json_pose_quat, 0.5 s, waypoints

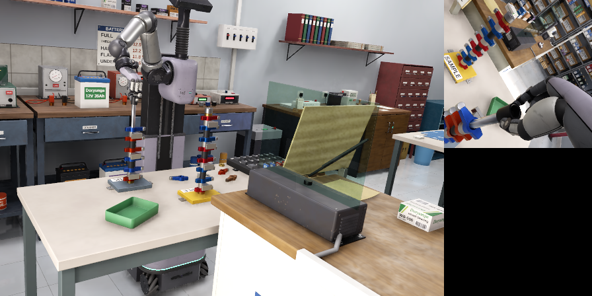R 485 -441 345, 8 -4 -100, 97 21 7, 9, tips 13 24 105, 13 55 105, 5 37 56, -8 35 49. Base. Camera 1870 -1060 586, -77 58 -26, 58 81 10
{"arm": {"position": [0.485, -0.441, 0.345], "rotation": [0.042, 0.628, 0.777, 0.009], "gripper": 0.009, "thumb": [0.013, 0.024, 0.105], "index": [0.013, 0.055, 0.105], "middle": [0.005, 0.037, 0.056], "ring": [-0.008, 0.035, 0.049]}, "base": [0.000, 0.000, 0.000]}

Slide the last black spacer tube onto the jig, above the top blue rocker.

{"arm": {"position": [0.485, -0.442, 0.320], "rotation": [-0.051, 0.624, 0.776, 0.073], "gripper": 0.000, "thumb": [0.014, 0.032, 0.103], "index": [0.014, 0.049, 0.103], "middle": [0.005, 0.037, 0.057]}}
